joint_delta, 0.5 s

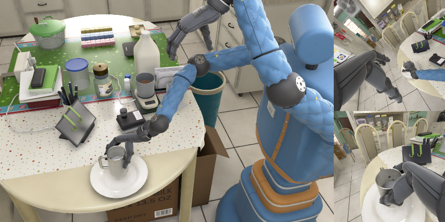R joints 97 4 -114 56 43 -49 141, 782 -25 102, 47 47 -75, 72 -70 1, 63, tips 18 6 124, 27 84 125, 6 88 125, -16 84 121. L joints 133 -1 -57 56 68 -115 52, 524 3 570, 0 0 -100, -100 0 0, 96, tips 17 13 122, 29 -106 123, 6 -107 125, -18 -107 121. Torso joints 278. Camera 766 751 1025, -17 -73 -66, -98 22 0

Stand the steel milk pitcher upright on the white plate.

R495499499496490503506486t504538493i498479497m500487498r500495500 L500500500501500500500500
